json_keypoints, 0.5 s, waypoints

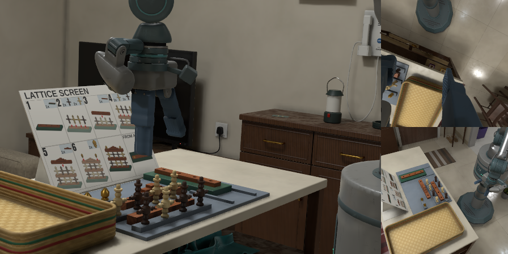R 440 286 1111, 0 0 -100, 0 100 0, 90. Base. Camera -163 1163 1329, 50 -85 -17, -86 -51 5
{"arm": {"points": [439.9, 285.9, 1230.6, 439.8, 230.8, 1110.7, 439.8, 340.8, 1110.5]}, "base": [0.0, 0.0, 0.000]}

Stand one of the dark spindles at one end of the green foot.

{"arm": {"points": [437.3, 287.3, 1230.8, 437.3, 231.8, 1111.0, 437.3, 341.8, 1110.6]}, "base": [21.7, -18.2, 0.000]}
